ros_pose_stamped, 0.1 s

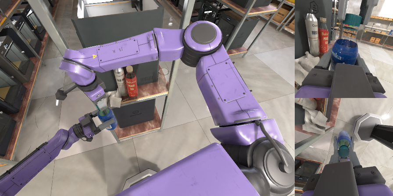R 461 30 248, 0 0 -100, -93 -37 0, 32. L 463 20 147, 18 -98 0, -98 -18 -1, 69. Camera 117 -30 699, 53 -24 -81, -41 -91 0
right_pose: {position: {x: 0.4613, y: 0.0301, z: 0.2484}, orientation: {x: -0.826, y: 0.563, z: 0.001, w: 0.001}}
right_gripper: {position: 0.0323}
left_pose: {position: {x: 0.4631, y: 0.0196, z: 0.1470}, orientation: {x: 0.544, y: -0.454, z: 0.544, w: 0.449}}
left_gripper: {position: 0.0685}

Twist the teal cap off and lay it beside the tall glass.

right_pose: {position: {x: 0.4610, y: 0.0293, z: 0.2512}, orientation: {x: -0.956, y: 0.293, z: 0.001, w: 0.000}}
right_gripper: {position: 0.0224}
left_pose: {position: {x: 0.4629, y: 0.0203, z: 0.1468}, orientation: {x: 0.545, y: -0.451, z: 0.544, w: 0.452}}
left_gripper: {position: 0.0619}
